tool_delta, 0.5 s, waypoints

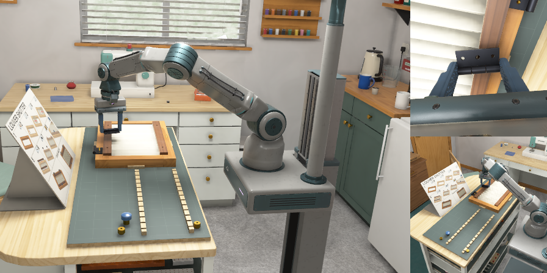R -331 613 1764, 1 100 0, -90 1 -43, 59. Base. Camera 708, 2 33 94, 100 -6 0

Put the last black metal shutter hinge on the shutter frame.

R371485497500500386490 B500500500
